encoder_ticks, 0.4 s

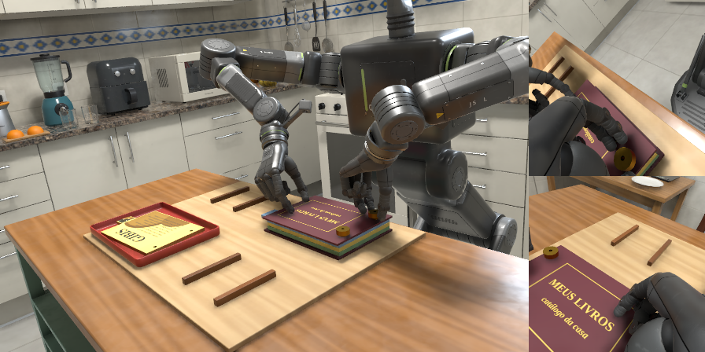R joints 113 35 -123 122 -136 33 -71, 430 -2 56, -13 45 -88, 96 28 0, 31, tips 17 15 124, 16 79 126, 6 44 72, -10 40 64, -21 39 58. L joints 115 52 -119 107 134 -59 -74, 393 169 62, 0 1 -100, 33 94 1, 31, tips 15 -24 124, 24 -69 125, 6 -70 125, -10 -41 64, -22 -40 58. Torso joints 242. Base. Camera 1058 671 395, -61 -74 -29, -75 65 -12
3333,2450,652,3437,502,2422,1239,31,17,15,124,16,79,126,6,44,72,-10,40,64,-21,39,58,3351,2642,689,3263,3577,1378,1202,31,15,-24,124,24,-69,125,6,-70,125,-10,-41,64,-22,-40,58,242,0,0,2048

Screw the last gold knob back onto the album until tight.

3333,2449,654,3440,500,2428,1243,32,15,15,124,15,79,126,6,44,71,-10,40,64,-21,39,58,3532,2699,488,3438,3354,1681,1742,31,15,-24,124,24,-70,125,6,-70,125,-10,-40,65,-21,-40,59,239,0,0,2048
